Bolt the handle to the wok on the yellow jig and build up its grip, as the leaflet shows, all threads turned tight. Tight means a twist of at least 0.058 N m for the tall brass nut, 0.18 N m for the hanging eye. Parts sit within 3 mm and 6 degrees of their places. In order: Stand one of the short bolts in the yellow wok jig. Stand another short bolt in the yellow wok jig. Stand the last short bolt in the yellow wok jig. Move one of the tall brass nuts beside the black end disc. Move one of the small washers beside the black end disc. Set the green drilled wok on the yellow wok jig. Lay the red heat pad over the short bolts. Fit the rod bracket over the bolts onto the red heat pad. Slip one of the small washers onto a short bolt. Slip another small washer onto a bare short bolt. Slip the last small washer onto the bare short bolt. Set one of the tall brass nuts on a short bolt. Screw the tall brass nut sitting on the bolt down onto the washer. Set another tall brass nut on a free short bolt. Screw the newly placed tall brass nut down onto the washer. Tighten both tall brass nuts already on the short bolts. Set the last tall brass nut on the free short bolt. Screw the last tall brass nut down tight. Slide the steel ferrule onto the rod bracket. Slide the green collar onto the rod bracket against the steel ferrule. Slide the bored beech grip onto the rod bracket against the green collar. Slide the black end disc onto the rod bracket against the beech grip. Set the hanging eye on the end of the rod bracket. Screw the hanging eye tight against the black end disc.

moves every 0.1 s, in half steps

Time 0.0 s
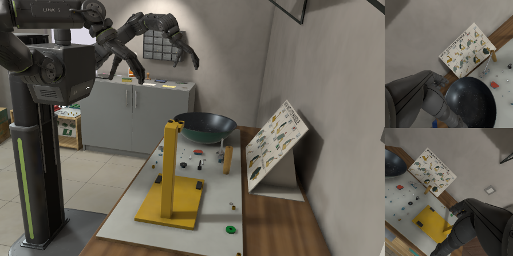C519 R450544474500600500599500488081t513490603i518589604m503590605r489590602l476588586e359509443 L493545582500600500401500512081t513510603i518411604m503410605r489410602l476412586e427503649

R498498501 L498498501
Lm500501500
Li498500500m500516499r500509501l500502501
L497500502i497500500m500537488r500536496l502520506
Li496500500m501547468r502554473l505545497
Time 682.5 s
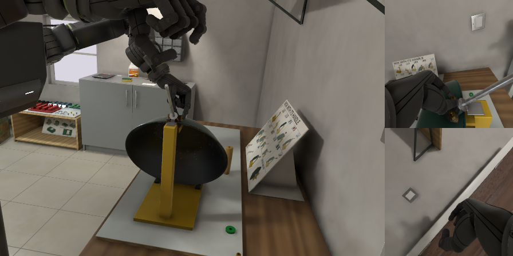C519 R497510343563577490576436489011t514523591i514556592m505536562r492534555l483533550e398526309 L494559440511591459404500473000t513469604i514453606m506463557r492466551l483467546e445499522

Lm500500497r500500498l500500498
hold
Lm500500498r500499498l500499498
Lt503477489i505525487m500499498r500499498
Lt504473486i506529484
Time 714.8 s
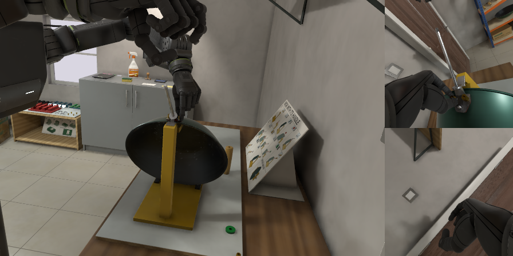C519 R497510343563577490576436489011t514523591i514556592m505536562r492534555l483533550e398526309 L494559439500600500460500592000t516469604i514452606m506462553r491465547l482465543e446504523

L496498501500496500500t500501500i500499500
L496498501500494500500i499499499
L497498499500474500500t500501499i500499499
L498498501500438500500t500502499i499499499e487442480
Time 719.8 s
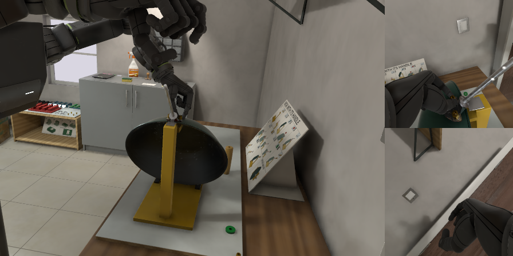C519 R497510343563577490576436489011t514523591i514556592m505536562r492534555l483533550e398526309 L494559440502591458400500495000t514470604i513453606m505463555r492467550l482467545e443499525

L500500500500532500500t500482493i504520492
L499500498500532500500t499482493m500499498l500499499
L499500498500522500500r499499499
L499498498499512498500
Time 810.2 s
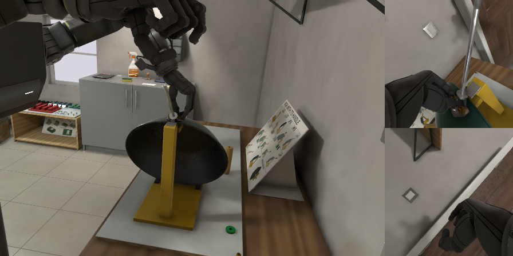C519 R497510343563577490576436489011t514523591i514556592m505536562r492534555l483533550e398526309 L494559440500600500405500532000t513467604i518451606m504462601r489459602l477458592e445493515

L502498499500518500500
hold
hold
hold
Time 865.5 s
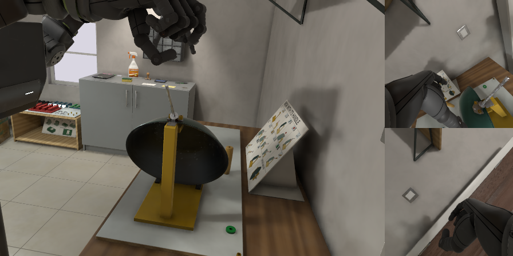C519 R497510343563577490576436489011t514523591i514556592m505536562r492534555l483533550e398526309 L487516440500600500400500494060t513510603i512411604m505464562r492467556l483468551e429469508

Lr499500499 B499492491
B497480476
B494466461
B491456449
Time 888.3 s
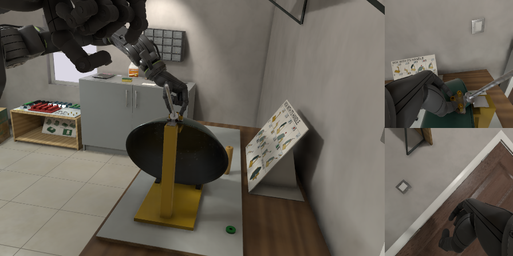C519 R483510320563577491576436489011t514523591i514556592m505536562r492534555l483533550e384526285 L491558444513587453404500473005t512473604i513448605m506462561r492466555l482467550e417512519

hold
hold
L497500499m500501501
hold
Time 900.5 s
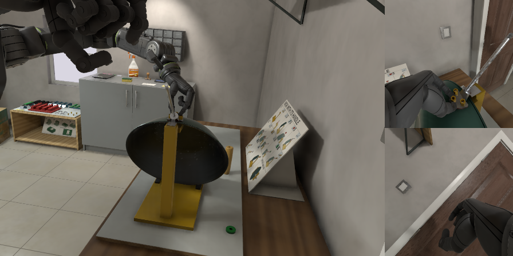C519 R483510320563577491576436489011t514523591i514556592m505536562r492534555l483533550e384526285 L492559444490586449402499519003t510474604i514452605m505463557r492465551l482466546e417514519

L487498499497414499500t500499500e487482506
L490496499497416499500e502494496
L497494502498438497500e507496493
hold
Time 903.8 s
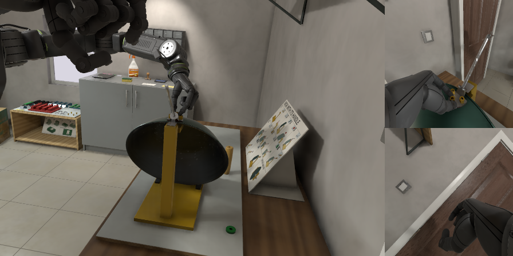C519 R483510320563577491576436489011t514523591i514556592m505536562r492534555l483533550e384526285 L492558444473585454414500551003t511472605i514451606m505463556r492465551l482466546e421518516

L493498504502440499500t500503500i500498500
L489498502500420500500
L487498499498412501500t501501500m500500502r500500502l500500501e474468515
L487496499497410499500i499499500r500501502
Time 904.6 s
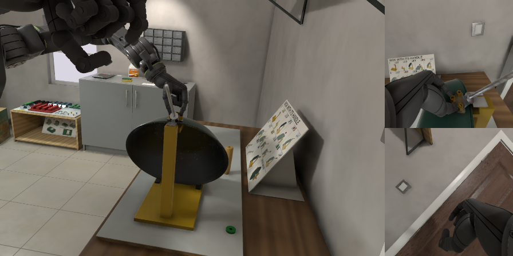C519 R483510320563577491576436489011t514523591i514556592m505536562r492534555l483533550e384526285 L491558444513585449403500475007t510476605i513448606m505463559r492466554l482466547e415511519

hold
Lt502499500l501501501
hold
Lt501496500i501506500m500500502r500500502l501501502
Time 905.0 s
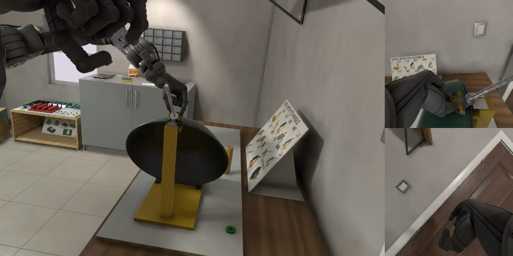C519 R483510320563577491576436489011t514523591i514556592m505536562r492534555l483533550e384526285 L492558444514585449404500474005t512473604i513448606m505463560r492466554l482467548e415511519

L497500499t501496500
Lt500496500i501506500r500500501
L496502498t500497499i500504498
L497502499500516500500t501495498i501506497m500500498r500500498l500499499
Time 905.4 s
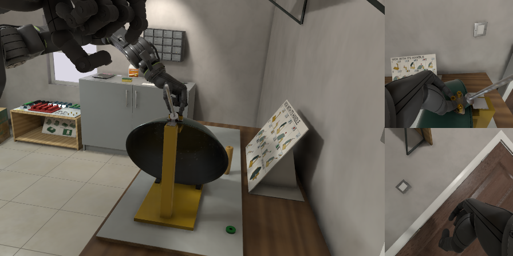C519 R483510320563577491576436489011t514523591i514556592m505536562r492534555l483533550e384526285 L491558444514585449403500474001t512472605i513452606m505463562r492466556l482467550e416511519

L499504498501546502500m500500497l500500498
L503502501501574502500r500500497
L506500501500588500500t500496499m500500497l500500498
L509498499498592497500
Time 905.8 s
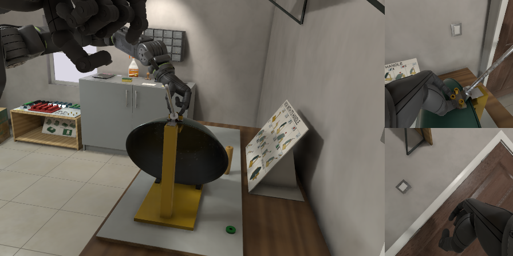C519 R483510320563577491576436489011t514523591i514556592m505536562r492534555l483533550e384526285 L491559444491585449401498514001t513471604i513451605m505463559r492466553l482467547e415512520

L508496497498594497500m500500498r500500498l500499498
L504494495496580498500
L499494496496552498500
hold
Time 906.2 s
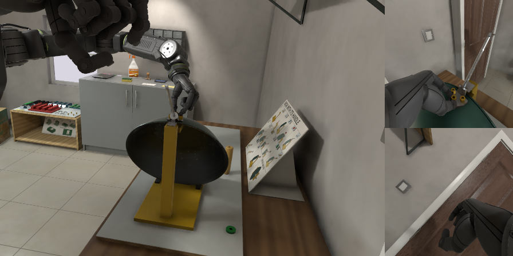C519 R484510320563577491576436489011t514523591i514556592m505536562r492534555l483533550e384526285 L492559444472585455415499553000t512471604i514452605m505463557r492466551l482466546e421518516

Lt501497499i501504499m500500499r500499499
hold
hold
L496498498
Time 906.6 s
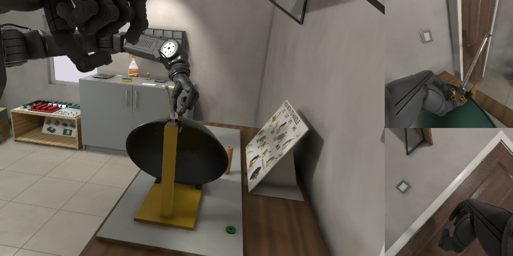C519 R483510320563577491576436489011t514523591i514556592m505536562r492534555l483533550e384526285 L492559444471585456416500554001t512471604i514452605m505463557r492465550l482466546e421518516

Lt501498500i500504499
L496498498500498500500t500499500i500501500
L496496498500496500500t500501500i500499500
L496496501500494500500i500498500
L496496501500488500500t501501500e495490503
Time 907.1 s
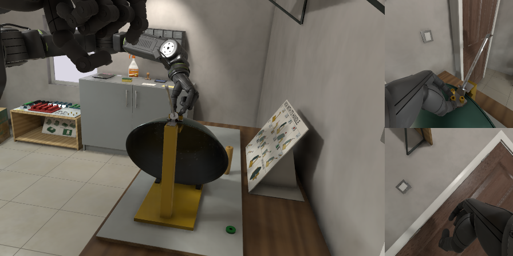C519 R483510320563577491576436489011t514523591i514556592m505536562r492534555l483533550e384526285 L492558444472585455415500552002t511472604i513450606m505463557r492465550l482466546e421518516

L497498502500466500500
L494498502502438499500
L489500502500420500500
L487496502499414498500e471464514
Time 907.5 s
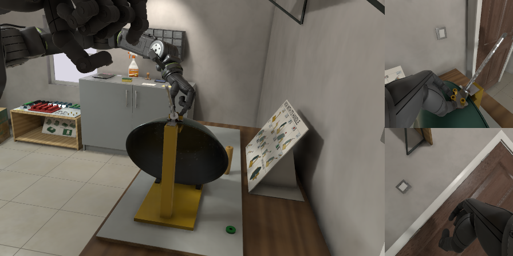C519 R483510320563577491576436489011t514523591i514556592m505536562r492534555l483533550e384526285 L492559444483585451405499532003t512472604i513450606m505463557r492465550l482466546e417513519

L488496501497412499500i500499500
L493496500499414498500t500499500
L497494499498436497500
hold
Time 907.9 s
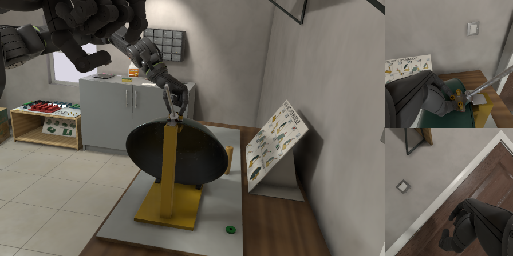C519 R483510320563577491576436489011t514523591i514556592m505536562r492534555l483533550e385526285 L491558444511585449402499479003t512472604i513449606m505463557r492465550l482466546e415510519

Li500499500m500500502r500500502l500500501
Lt500501500r500501502l500501502
Lr500501502
Lm500500502r500500502
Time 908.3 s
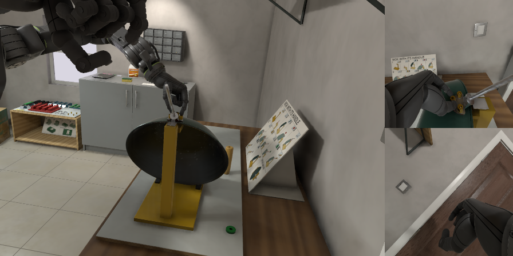C519 R483510320563577491576436489011t514523591i514556592m505536562r492534555l483533550e384526285 L491558444514585449404500473004t512472604i514448606m505463558r492466552l482467547e415510519

Lm500501503r500500502l500500501
Ll500500501
Lt500496500i500506500m500500503r500500502l500500502
L497500499
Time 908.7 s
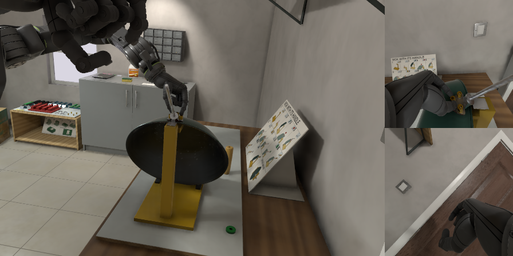C519 R483510320563577491576436489011t514523591i514556592m505536562r492534555l483533550e384526285 L492558444514585449404500473003t512472604i513449606m505464561r492466554l482467549e415510519

L496502498i500506500
Lt501499500i501504499
L497502499501516502500t501495498i501507497m500500498r500500498l501500499
L500502500501546502500m500500497l501500498
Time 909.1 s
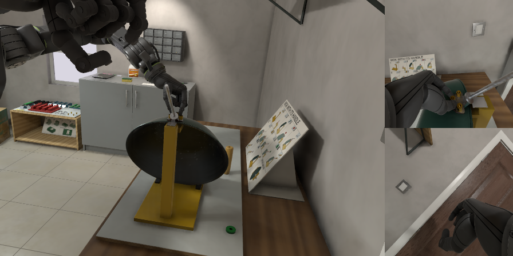C519 R483510320563577491576436489011t514523591i514556592m505536562r492534555l483533550e384526285 L491559444513585449403500475001t512471604i514452606m505463562r492466555l482467550e415510519

L503502501501574502500t501493498i501508498r500500497
L506500501500588500500m500500497l500500498
L508498502498592497500
L509496499496594498500t499495499m500500497r499499498l500499498
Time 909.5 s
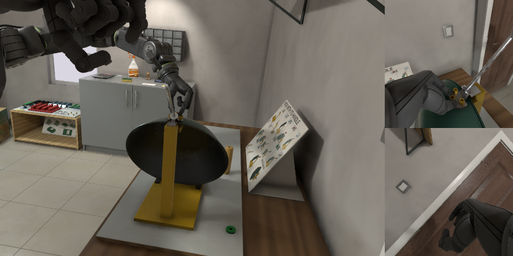C519 R483510320563577491576436489011t514523591i514556592m505536562r492534555l483533550e384526285 L492559444485586451404498527000t513470604i513452606m506463558r492466552l482467547e416513519

L505496497496580498500
L501496494496552498500
hold
hold
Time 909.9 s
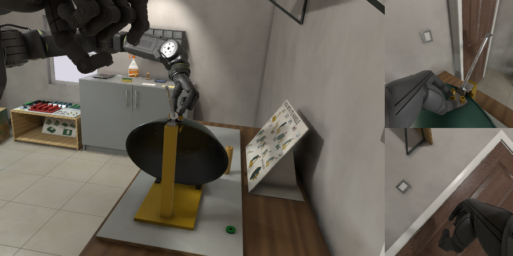C519 R483510320563577491576436489011t514523591i514556592m505536562r492534555l483533550e384526285 L492559444472585456416500554001t513471605i513453606m506463557r491465551l482466546e421518516

hold
hold
hold
L497498502500498500500t500495498i501505498
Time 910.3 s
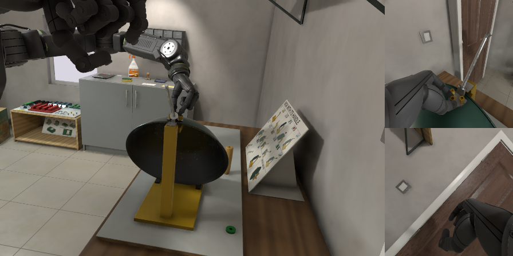C519 R483510320563577491576436489011t514523591i514556592m505536562r492534555l483533550e384526285 L492559444472585456416500554001t512471605i513453606m506463557r491465551l482466546e422518515

L497498502500496500500t500498500i500502500
L497496502500494500500t500501500i500499500
L497496502500488500500t500502500i500499500e495490503
L495498503500466500500t500502500i500499499
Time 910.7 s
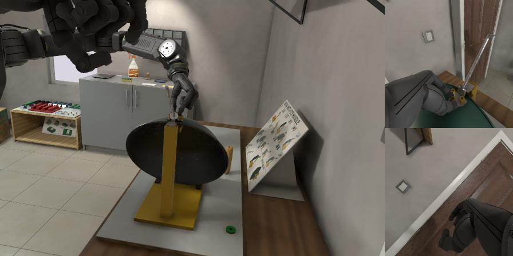C519 R483510320563577491576436489011t514523591i514556592m505536562r492534555l483533550e384526285 L492558444474585454413500549003t512473605i513452607m506463557r491465551l482466546e421517516

L492500503500440500500t500502500i500497500
L489498502500420500500t500503500i499494499
L487498502500412500500e473462513
L488496501497410499500t500501500i499495498
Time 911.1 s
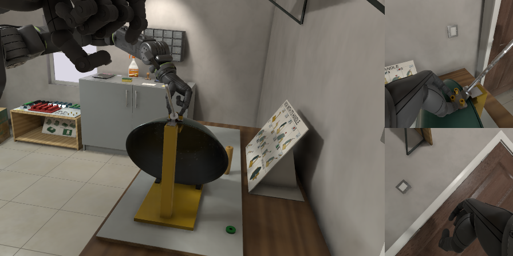C519 R483510320563577491576436489011t514523591i514556592m505536562r492534555l483533550e384526285 L491559444495586448400499507007t512476605i513448606m506463557r491465551l482466546e415511520

L493496500498414497500t500499500i500498500
L497494499498438497500
L500494500498466497500t500498500m500500502r500500502l500500501
Lt501498500m500500504l500501502
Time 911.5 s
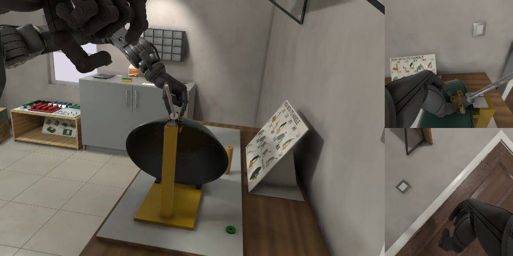C519 R483510320563577491576436489011t514523591i514556592m505536562r492534555l483533550e384526285 L491558444513585449403500475008t510476605i513447606m506463557r491465551l482466546e415510519

Li500501499
Lt503497499r500500501l500500501
Lt501499500r500500501l500500501
hold
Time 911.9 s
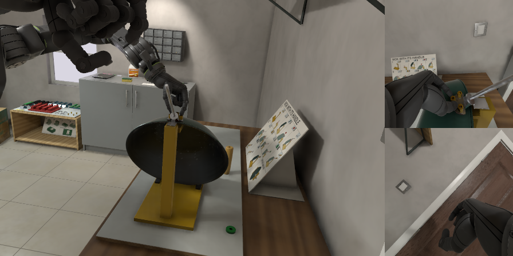C519 R483510320563577491576436489011t514523591i514556592m505536562r492534555l483533550e384526285 L492558444514585449404500473005t513473605i513448605m506463560r491465553l482467548e415510519

Lm500500501r500500501l501500501
Lt500495500i500504500m500500502r500501502l501500502
L497500499t500494499
L496500498t500494499i501504500
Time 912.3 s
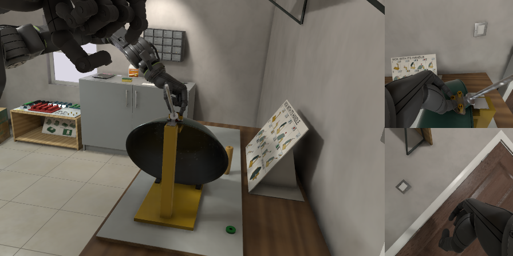C519 R483510320563577491576436489011t514523591i514556592m505536562r492534555l483533550e384526285 L491558444514585449404500473001t513471605i513450606m506463562r491466555l482467550e415510519

L496502498t500498499i500501499
L497502499500516500500t500494498i501506498m500500499r500500499l500500499
L500502500501546502500m500500497r500500498l500500498
L503502501501574502500e499518506
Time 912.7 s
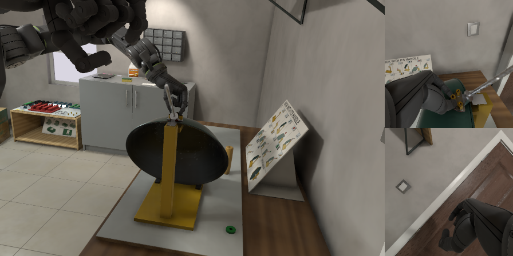C519 R483510320563577491576436489011t514523591i514556592m505536562r492534555l483533550e384526285 L491559444505585448401499488000t512469604i513450605m506463560r491466554l482467549e415510520

L507500500500588500500i501505499m500500497r500500498l500500498
L509498499499592498500t501496499m500500497r500500498l500500498
L509496496498594497500t501497499
L504494492495580496500
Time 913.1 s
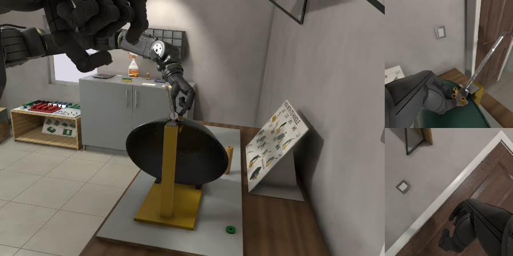C519 R483510321563577491576436489011t514523591i514556592m505536562r492534555l483533550e384526285 L492559444481586452406498533000t513468604i514451605m506463558r492467552l482467547e418515518

L500494493495552496500r500499499l500499499
L497494495496524498500
hold
hold
